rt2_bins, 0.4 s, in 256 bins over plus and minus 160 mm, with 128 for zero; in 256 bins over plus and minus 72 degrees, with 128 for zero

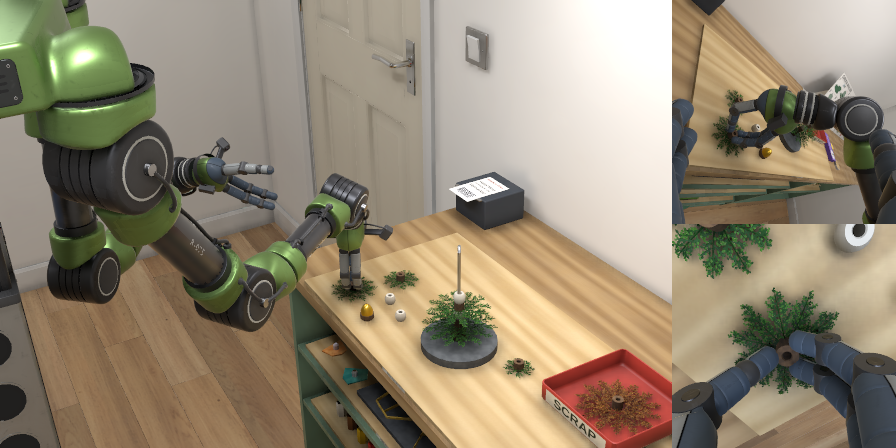R 565 160 33, 0 0 -100, -50 -86 0, 7, tips 0 -13 145, 12 12 147, -12 11 147. L 448 289 222, 81 -54 -22, -19 -60 77, 126, tips 0 75 145, 12 -74 147, -12 -74 147. Base. Camera -57 -1266 1005, 34 81 -48, 91 -41 -6

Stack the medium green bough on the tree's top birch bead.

0 128 128 145 128 128 128 255 128 128 128 128 127 127 128 127 128 128 128 128 128 128 128 0 128 128 128 128 128 128 128 128 128 128 128 128
